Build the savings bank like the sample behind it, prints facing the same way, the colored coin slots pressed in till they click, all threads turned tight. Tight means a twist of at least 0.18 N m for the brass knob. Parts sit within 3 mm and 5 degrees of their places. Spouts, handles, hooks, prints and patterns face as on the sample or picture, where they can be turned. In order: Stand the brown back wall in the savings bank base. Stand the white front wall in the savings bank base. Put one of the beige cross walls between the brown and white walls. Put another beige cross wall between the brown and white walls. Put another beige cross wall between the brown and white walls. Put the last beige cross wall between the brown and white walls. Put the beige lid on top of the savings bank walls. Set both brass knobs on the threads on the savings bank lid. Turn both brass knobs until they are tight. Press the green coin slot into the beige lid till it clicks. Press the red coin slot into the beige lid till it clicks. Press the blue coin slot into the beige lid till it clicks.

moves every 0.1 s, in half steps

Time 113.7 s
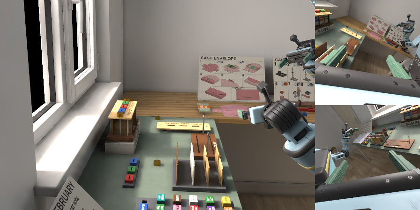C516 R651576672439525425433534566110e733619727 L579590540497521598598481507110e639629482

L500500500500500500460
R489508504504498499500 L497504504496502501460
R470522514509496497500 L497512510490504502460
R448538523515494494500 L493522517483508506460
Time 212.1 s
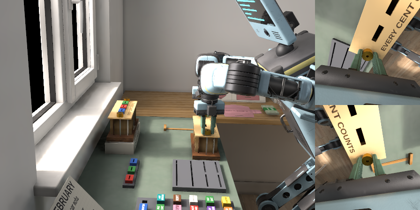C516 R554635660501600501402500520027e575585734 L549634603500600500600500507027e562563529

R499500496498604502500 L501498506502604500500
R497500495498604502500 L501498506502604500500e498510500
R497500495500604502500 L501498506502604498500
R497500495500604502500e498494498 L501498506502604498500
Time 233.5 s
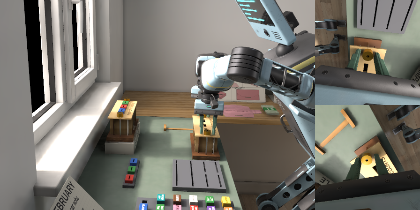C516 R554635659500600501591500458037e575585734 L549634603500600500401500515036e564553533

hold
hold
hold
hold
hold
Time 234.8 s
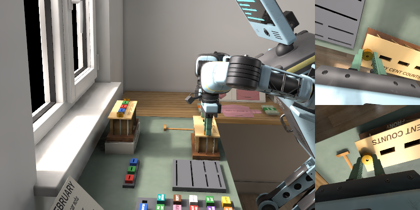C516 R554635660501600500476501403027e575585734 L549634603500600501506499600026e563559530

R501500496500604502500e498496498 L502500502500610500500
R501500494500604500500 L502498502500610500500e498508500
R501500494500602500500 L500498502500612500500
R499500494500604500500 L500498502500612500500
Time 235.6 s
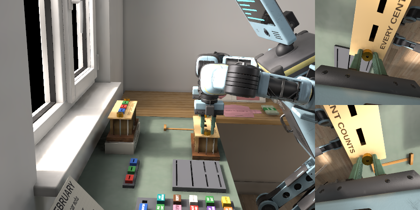C516 R555635659501600501402501520028e575585734 L549634603500600500599500488028e562564529

R496500497500566502500 L502498500500568500500
Re500494500 L502500502500526500500
hold
hold
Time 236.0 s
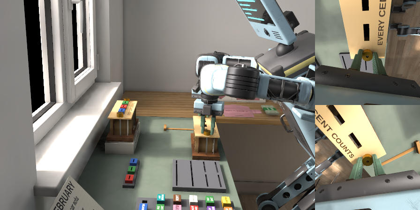C516 R555635659501600501408500538027e575585734 L549634603500600500595500469026e562566529

R498500502500500500513 L502500502500502500514
hold
hold
hold
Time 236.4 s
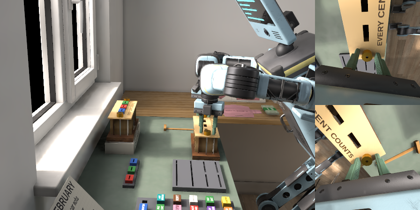C516 R554635659501600501408500538040e575585734 L549634603500600500595500468040e561566529

R500496500 L500496498
R500478500 L498478498e504484499
R501454504500502502500 L496462497500498500500e509472493
R502432516495512503500 L487464494502490500500e509480491
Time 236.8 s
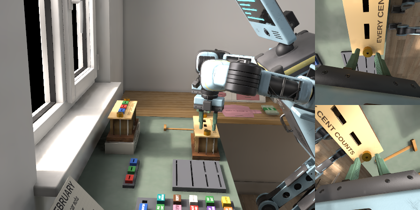C516 R554629660500600500408500540040e575582734 L549629603500600501595500469040e562562529

R503418533491524503500 L475476488504482499500
R504422555491528505500 L462482482508474499500
R505440576491528505500 L453490477508468499500
R505458586491528505500 L447494476509466497500
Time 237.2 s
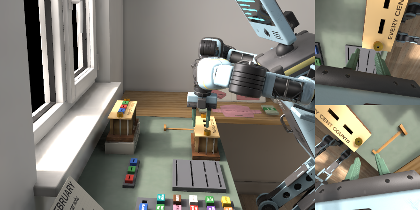C516 R555613673495600494419500558040e585576745 L540626598500600506599501490040e565563524

R505472586493526505504 L445496476508466499518
R506486572495520503500 L443498473510466501500
R504494555497514504500e551500538 L442498471510466501500
R503498559497516504500e561500537 L444498471508466501500e508504485
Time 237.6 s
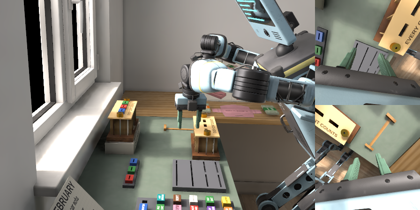C516 R556611688491599491428500569044e598576756 L528625592498599513599500515058e566565519

R505500576495522505500 L447500476508464501500e505500491
R507500592495526507500 L447498478508464503500
R506500596495528507500 L449500476507466505500
R503500575495522505500 L449500476509466505500
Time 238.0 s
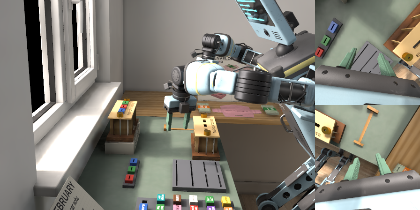C516 R557610707484598489442500582044e616578765 L516625587491598517591501541058e567566517

R503500551497514504500 L447502476510466503500
R500500526500508502500 L443502473508466503500
L441502473507464505500
L441506473507464507500
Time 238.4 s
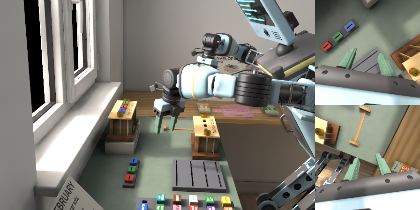C516 R557610712482598489447500585044e623579767 L504625581484597520577500564058e567568517

L444508471507466507500
L444512471507466507500e497502504
L445516474507466507500
L447520476505466507500
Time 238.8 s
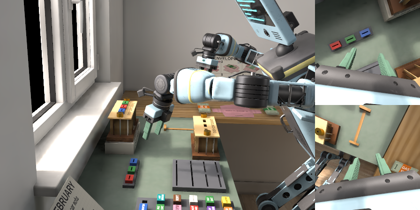C516 R557610712482598489447500584044e623579767 L492629575474595520558499581058e567569517

L449526474505464509500
L453532475505464509500
L457538477503466509500
L461542480503466509500
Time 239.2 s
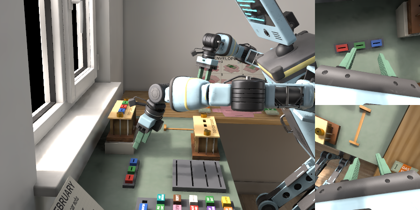C516 R557610712482598489446500584044e623579767 L482636570464592514535500594058e565573520

L466546483503466509500
L474548486503466509500
L481548489503468509500
L487538492501476508500
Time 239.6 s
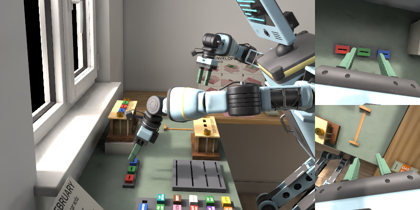C516 R557610712482598489446500584044e623579767 L477646567456590506511499599058e563578522

L493528495499484504500
L496512497500492502500
L498504500
hold
hold
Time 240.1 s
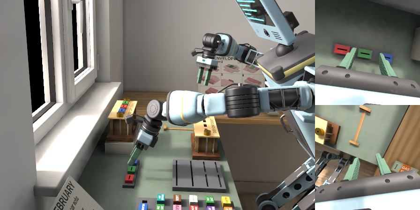C516 R557610712482598489446500584044e623579767 L476649566454589503506500600058e562579524

L500518498
L499536496500498500500
L499546494500496500500e495516509
L499538496
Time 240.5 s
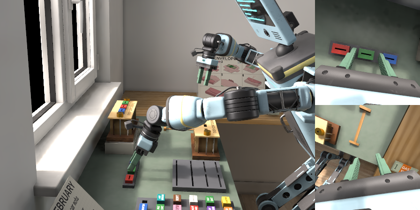C516 R557610712482598489446500584044e623579767 L476654566455589503505500600058e562582525

L500524498
R502500500
hold
L500500500500500500460
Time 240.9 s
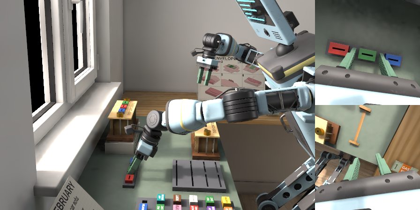C516 R557610712482598489446500584044e623579767 L476658565454589502504500600058e561583525

L500500500500500500460
L500500500500500500460
L500500500500500500460
L500500500500500500490
L500500500500500500490
L500500500500500500490
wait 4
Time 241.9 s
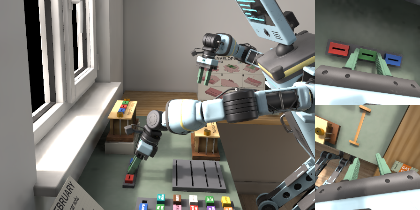C516 R557610712482598489446500584044e623579767 L476658565454589502504500600043e561583525

L502476502
L503448505
L510418512
L523404522
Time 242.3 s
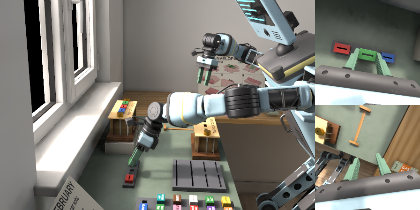C516 R557610712482598489446500584044e623579767 L477648567454589502504500600043e562578523

L535402536
L546414547e510444498
L556430559
L565444566
